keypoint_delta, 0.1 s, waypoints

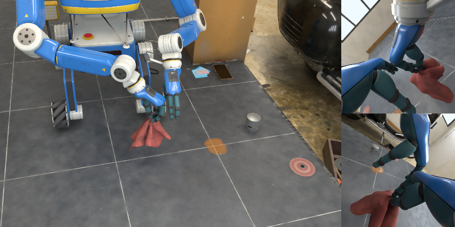R -13 858 1011, 0 100 0, 97 0 -24, 0, tips 15 36 125, 22 51 126, 3 46 124. L 43 833 1046, 0 100 0, -22 0 98, 96, tips 15 12 123, 21 -106 124, 4 -106 125. Base. Camera 1070, 3 64 77, 100 -5 0

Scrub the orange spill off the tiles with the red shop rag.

R500500500500500500500500500t504539480i496473486m502490494 L500499500499501500499501500
